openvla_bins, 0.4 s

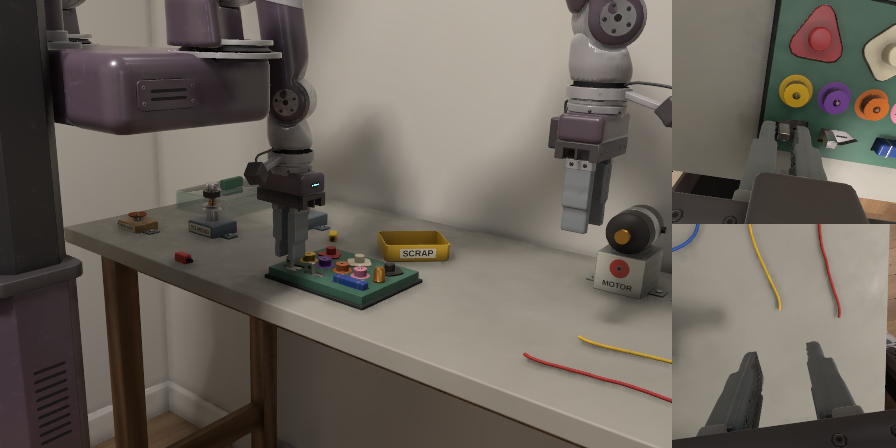R 290 -8 786, -2 96 27, -65 19 -74, 40. L -69 38 1017, -3 96 27, 76 19 -62, 17. Base. Camera 356, 2 -96 -27

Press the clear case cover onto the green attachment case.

128 128 128 128 128 128 109 116 79 153 129 126 126 55 128 128 128
